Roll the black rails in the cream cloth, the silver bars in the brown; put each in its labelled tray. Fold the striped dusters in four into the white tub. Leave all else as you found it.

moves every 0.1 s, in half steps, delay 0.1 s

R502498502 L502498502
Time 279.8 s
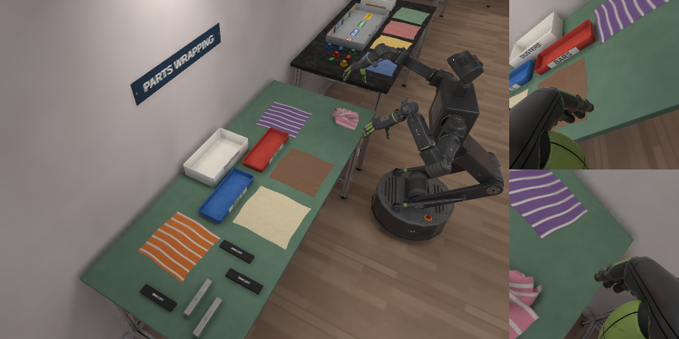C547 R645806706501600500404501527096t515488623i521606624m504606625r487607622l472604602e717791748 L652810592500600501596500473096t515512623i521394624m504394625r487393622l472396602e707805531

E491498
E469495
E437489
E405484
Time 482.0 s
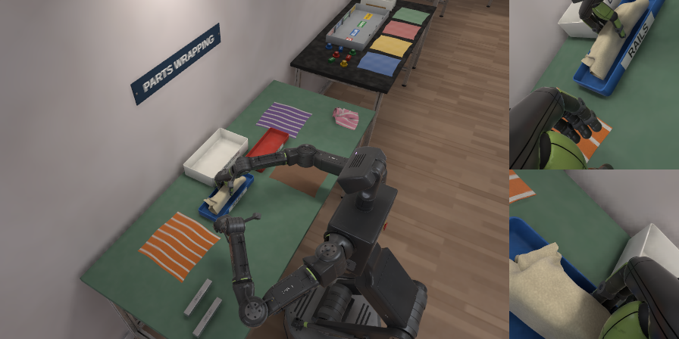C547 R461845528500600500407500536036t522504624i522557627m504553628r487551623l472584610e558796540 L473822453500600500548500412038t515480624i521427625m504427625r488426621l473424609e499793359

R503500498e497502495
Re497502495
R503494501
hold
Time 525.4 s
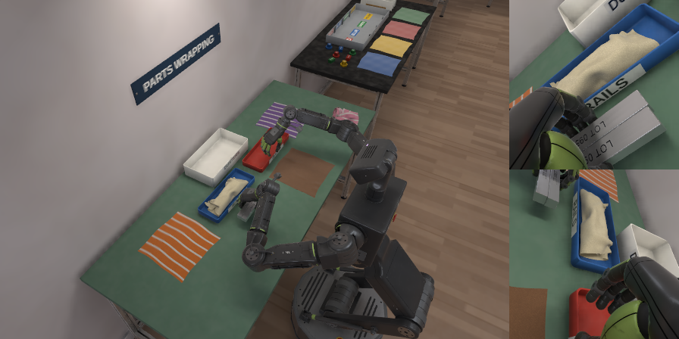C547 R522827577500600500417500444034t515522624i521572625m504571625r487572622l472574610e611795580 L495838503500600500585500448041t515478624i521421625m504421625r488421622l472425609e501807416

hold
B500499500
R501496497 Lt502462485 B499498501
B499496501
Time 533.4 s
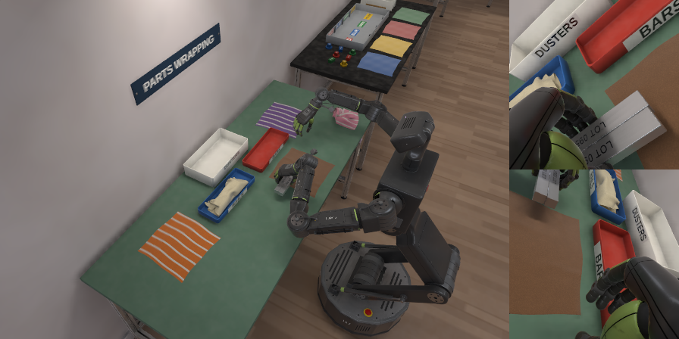C547 R565827615500600500417500444034t515522624i521572625m504571625r487572622l472574610e654795618 L538838541500600500586500448041t515478624i521422625m504422625r488422621l472425609e545807453

B498495500
B499496500
B499497500
hold
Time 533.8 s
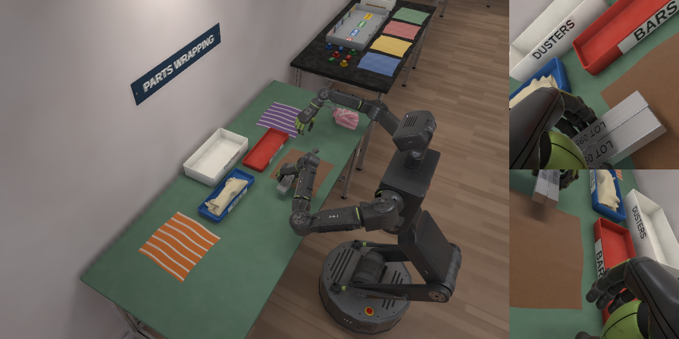C547 R567826616500600500417500444034t515522624i521572625m504571625r487572622l472574610e656795619 L540838542500600500586500448041t515478624i521422625m504422625r488422621l472425609e547807455

B500499500
B500498500
B499497500
B498496500
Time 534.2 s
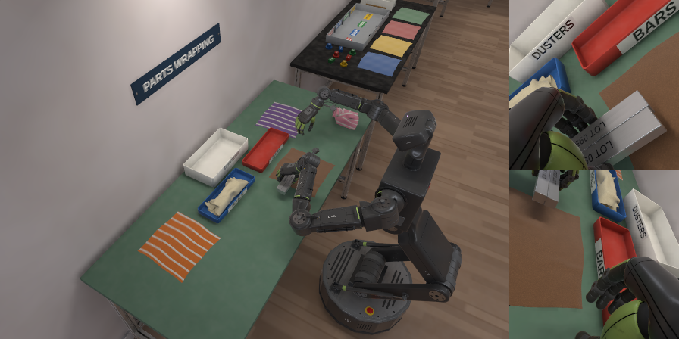C547 R567827617500600500417500444034t515522624i521572625m504571625r487572622l472574610e657795620 L540838543500600500586500448041t515478624i521422625m504422625r488422621l472425609e547807455

B498494500
B498493500
B497492500
B497491500
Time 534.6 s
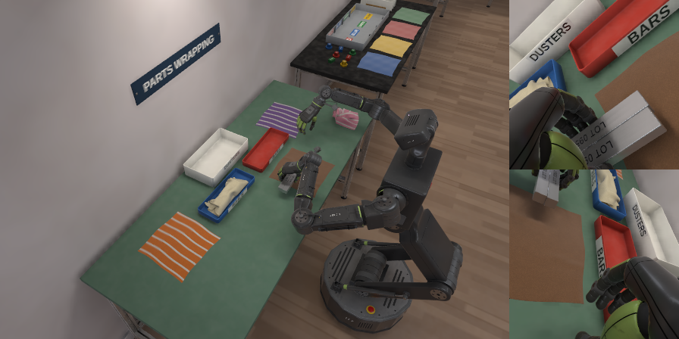C547 R569826619500600500417500444034t515522624i521572625m504571625r487572622l472574610e659795622 L543838545500600500586500448041t515478624i521422625m504422625r488422621l472425609e549807457

B497490500
B497490500
B497491500
B497491500
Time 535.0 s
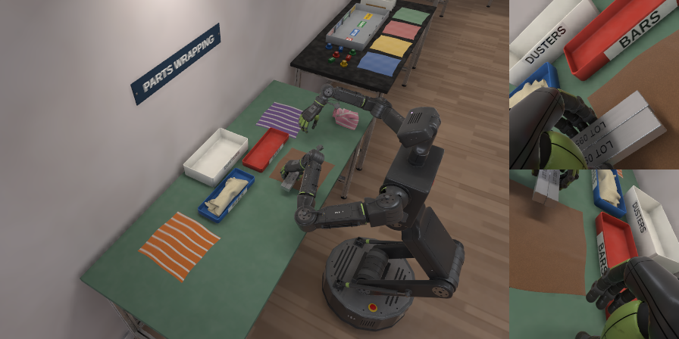C547 R573827622500600500417500444034t515522624i521572625m504571625r487572622l472574610e662795625 L546838548500600500586500448041t515478624i521422625m504422625r488422621l472425609e552807460

Lr500504499 B497492500
B498493500
B498493500
B498494500
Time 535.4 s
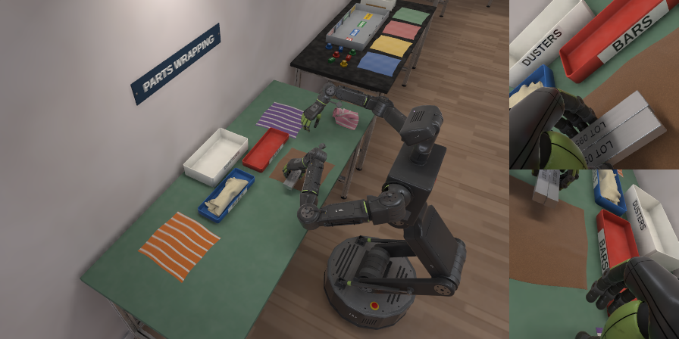C547 R576826624500600500417500444034t515522624i521572625m504571625r487572622l472574610e665795627 L549838550500600500586500448041t515478624i521422625m504422625r487422621l472425609e555807462

B499496500
hold
hold
hold
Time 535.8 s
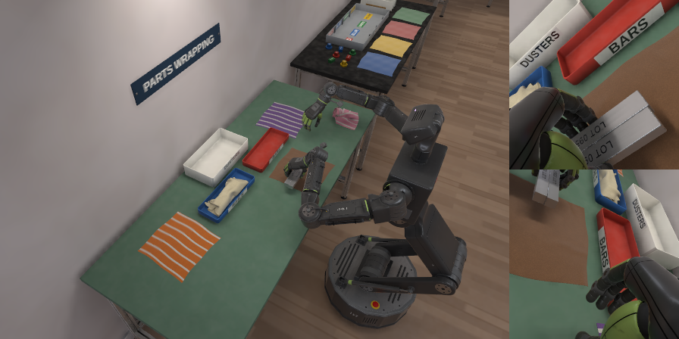C547 R577827625500600500417500444034t515522624i521572625m504571625r487572622l472574610e666795628 L550838551500600500586500448041t515478624i521422625m504422625r487422621l472425609e557807464

hold
hold
hold
L502498499
L501498497
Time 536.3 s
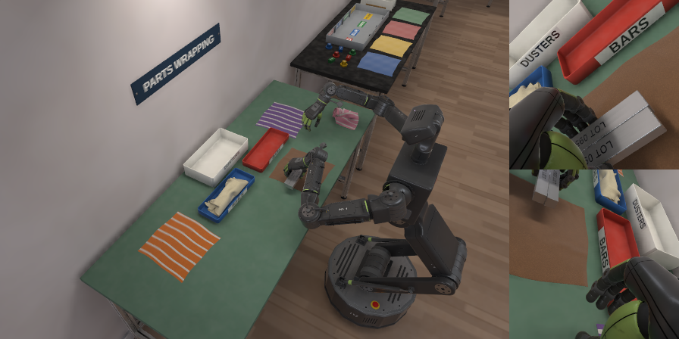C547 R577826625500600500417500444034t515522624i521572625m504571625r487572622l472574610e666795628 L550838551500600500586500448041t515478624i521422625m504422625r487422621l472425609e557807464

L503496505
L512494523t504462485r500504500
L520496544500502500500
L526500559
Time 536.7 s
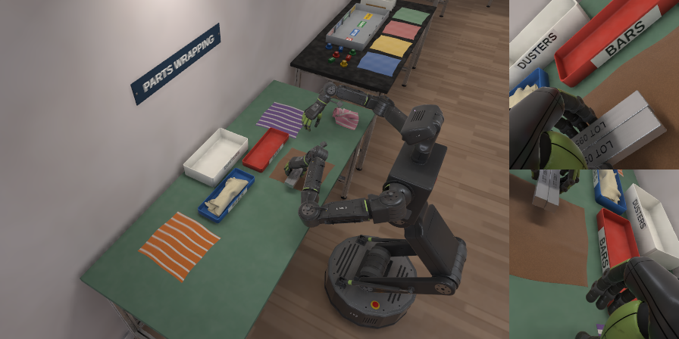C547 R577826625500600500417500444034t515522624i521572625m504571625r487572622l472574610e666795628 L552839556500600500585500448041t515478624i521422625m504422625r487422622l472425609e557808469

L527504561500502500500t503462485l499500500
L525506553501502502500r500504499
L519506542503502501500
L514508531l500499500
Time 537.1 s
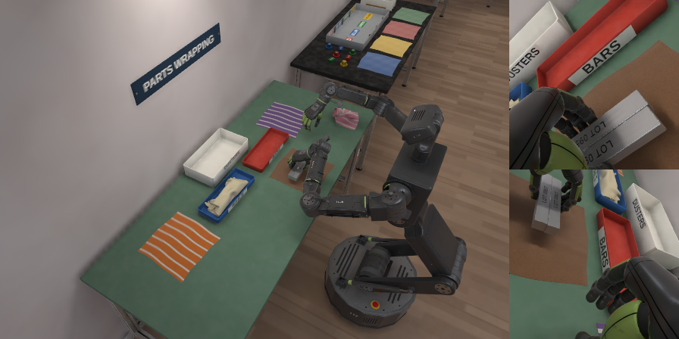C547 R577827625500600500417500444034t515522624i521572625m504571625r487572622l472574610e666795628 L556841568500600499585500447041t515478624i521422625m504422625r487422622l471425609e560809479

L510514520500502500500l501499500
L508518514l501500500
L505518509l501502500e504504507
L503512505t502462485l500503500e502502503
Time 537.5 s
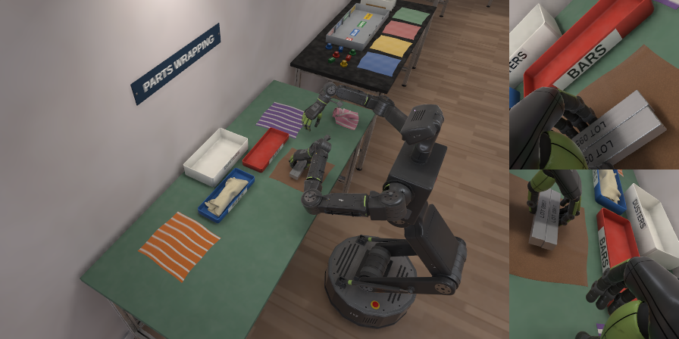C547 R577827625500600500417500444034t515522624i521572625m504571625r487572622l472574610e666795628 L558845573500600499584499446041t515478624i521422625m504422625r487422621l472424609e562811484

L501506502e501502502
Ll500501500
Ll500499500
Ll500498500
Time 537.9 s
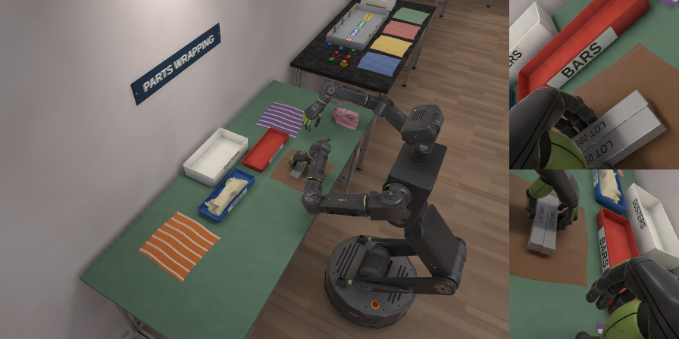C547 R577827625500600500417500444034t515522624i521572625m504571625r487572622l472574610e666795628 L559847573500600500584500446041t515478624i521422625m504422625r487422621l472425609e562811485

Ll500499500
Ll500501500
Ll500502500
L501496497
L501500497l500501500
Ll500499500
L501500495
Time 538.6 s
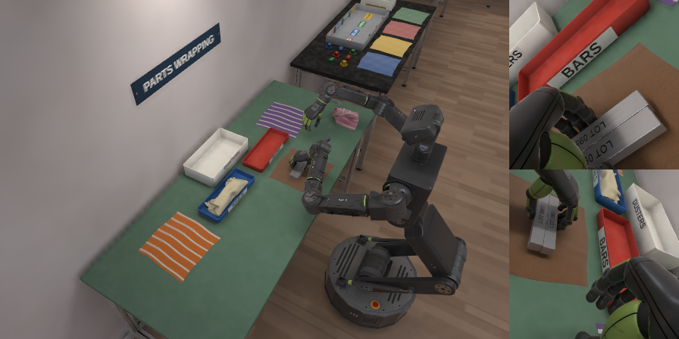C547 R577827625500600500417500444034t515522624i521572625m504571625r487572622l472574610e666795628 L558848573500600500584500446041t515478624i521422625m504422625r487422621l472426609e562811485

L501500495l501500500
L501500497501502502500l500501500
L501500497l500502500
L501502497
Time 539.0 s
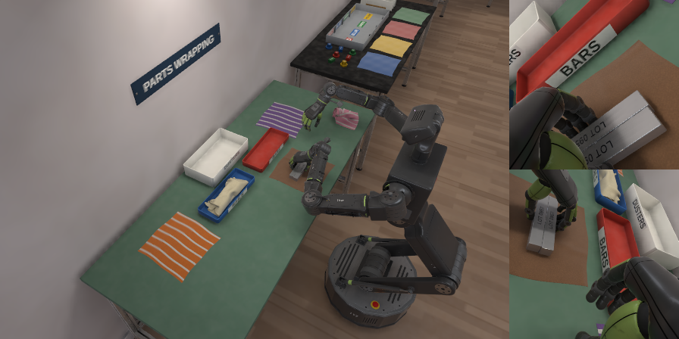C547 R577827625500600500417500444034t515522624i521572625m504571625r487572622l472574610e666795628 L558849573500600500584500445041t515478624i521422625m504422625r487422621l473425609e562812484

L501502497l500501500
L502504496l500500501
L502506496l499500500
L502508496t502462486l500501500
